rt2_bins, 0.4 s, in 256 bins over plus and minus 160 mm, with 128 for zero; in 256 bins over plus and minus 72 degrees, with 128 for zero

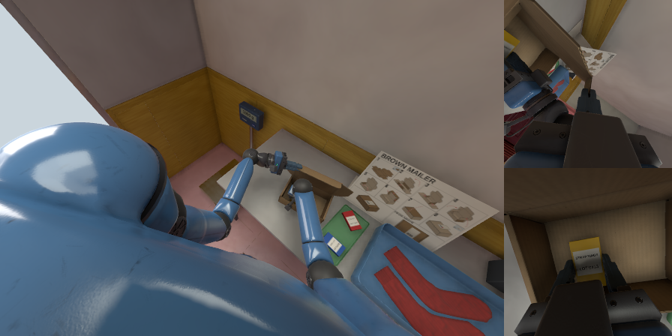R 541 27 26, 27 0 -96, -1 -100 0, 53. L 577 78 231, 40 -90 -20, 44 0 90, 2. Base. Camera 90 37 857, 49 29 -82, 51 -86 0

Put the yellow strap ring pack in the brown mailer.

0 128 128 128 128 128 128 123 122 128 110 127 65 129 254 128 128 128
